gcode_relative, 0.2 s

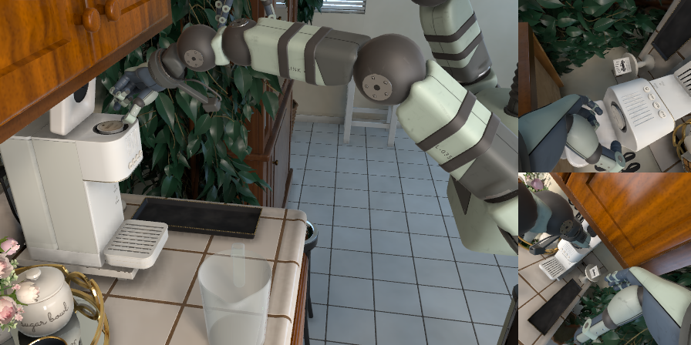R 536 -74 474, 0 0 -100, 100 0 0, 81, tips 13 -10 103, 18 89 104, 3 90 105, -11 90 102. L 736 80 344, 60 43 -67, -58 81 0, 34, tips 12 -8 93, 13 -71 93, 5 -37 62, -8 -34 56. Camera 367 820 678, 14 -86 -49, -99 -16 0

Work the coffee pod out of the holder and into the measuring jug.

T2 G91 G1 X15.7 Y-5.6 Z-7.6 A0.0 B0.0 C0.0 S33.7
